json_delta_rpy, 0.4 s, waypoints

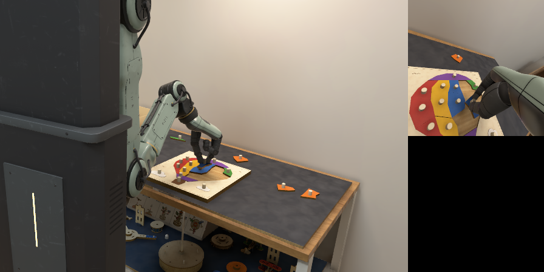R 511 -68 81, 1 0 -100, 59 -81 1, 0, tips 19 44 148, 21 70 150, 8 54 78, -14 51 70. Base. Camera -655 -477 579, 89 32 -32, 36 -93 8

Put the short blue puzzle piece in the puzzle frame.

{"arm": {"position": {"x": -16.3, "y": 25.0, "z": -12.4}, "rotation": {"roll": -0.2, "pitch": 0.3, "yaw": -9.5}, "thumb": {"thumb_x": 0.1, "thumb_y": 5.7, "thumb_z": -1.4}, "index": {"index_x": 0.9, "index_y": -6.2, "index_z": -1.9}, "middle": {"middle_x": 0.0, "middle_y": 0.0, "middle_z": -0.1}, "ring": {"ring_x": 0.0, "ring_y": 0.1, "ring_z": 0.0}}}
